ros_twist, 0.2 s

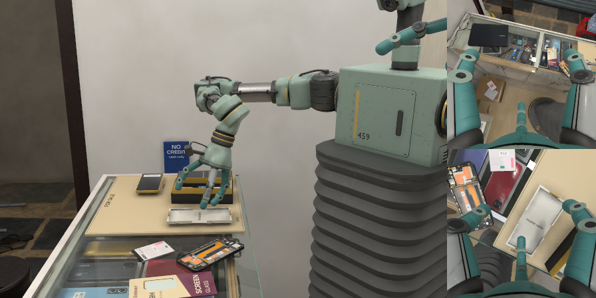R 430 -295 90, 35 -7 -93, -56 -81 -15, 104, tips 0 -64 147, 68 40 144, -32 18 151. L 475 297 471, 68 -34 -65, -4 -90 43, 142, tips 0 82 147, 71 -41 147, -71 -41 147. Base. Camera 1065 596 552, -59 -75 -29, -78 62 0

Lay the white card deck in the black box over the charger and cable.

right_twist: {linear: {x: 0.022, y: -0.005, z: -0.022}, angular: {x: 0.09, y: 0.54, z: 0.00}}
right_gripper: {position: 0.142}
right_thumb: {thumb_x: 0.000, thumb_y: -0.053, thumb_z: 0.001}
right_index: {index_x: 0.054, index_y: 0.027, index_z: -0.003}
right_middle: {middle_x: -0.063, middle_y: 0.038, middle_z: -0.004}
left_twist: {linear: {x: 0.000, y: 0.000, z: 0.000}, angular: {x: 0.00, y: 0.00, z: 0.00}}
left_gripper: {position: 0.142}
left_thumb: {thumb_x: 0.000, thumb_y: 0.000, thumb_z: 0.000}
left_index: {index_x: 0.000, index_y: 0.000, index_z: 0.000}
left_middle: {middle_x: 0.000, middle_y: 0.000, middle_z: 0.000}
cmd_vel: {linear: {x: 0.000, y: 0.000}, angular: {z: 0.00}}
